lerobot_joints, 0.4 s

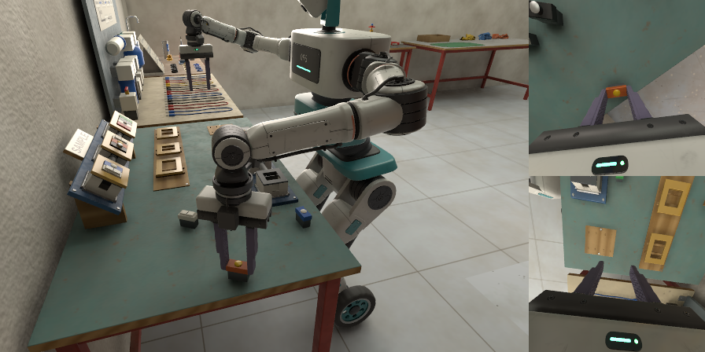R joints 93 71 -72 97 -86 110 -61, 428 -420 188, 0 0 -100, 100 -4 0, 62. L joints 96 64 -105 74 -85 81 -113, 499 483 40, 0 0 -100, -85 53 0, 45. Torso joints 270. Base. Camera 595 950 508, -27 -83 -49, -95 32 -1
{"right_j1.pos": 92.5, "right_j2.pos": 71.4, "right_j3.pos": -72.5, "right_j4.pos": 97.4, "right_j5.pos": -86.5, "right_j6.pos": 109.6, "right_j7.pos": -61.2, "right_grip.pos": 48, "left_j1.pos": 95.6, "left_j2.pos": 64.1, "left_j3.pos": -105.1, "left_j4.pos": 74.1, "left_j5.pos": -84.8, "left_j6.pos": 80.9, "left_j7.pos": -112.9, "left_grip.pos": 35, "t1.pos": 269.5, "forward.pos": 0.0, "left.pos": 0.0, "turn_left.pos": 0.0}

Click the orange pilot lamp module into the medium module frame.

{"right_j1.pos": 92.5, "right_j2.pos": 71.5, "right_j3.pos": -72.5, "right_j4.pos": 97.4, "right_j5.pos": -86.5, "right_j6.pos": 109.6, "right_j7.pos": -61.2, "right_grip.pos": 48, "left_j1.pos": 99.7, "left_j2.pos": 65.2, "left_j3.pos": -103.4, "left_j4.pos": 77.9, "left_j5.pos": -85.1, "left_j6.pos": 86.2, "left_j7.pos": -109.6, "left_grip.pos": 27, "t1.pos": 269.6, "forward.pos": 0.0, "left.pos": 0.0, "turn_left.pos": 0.0}
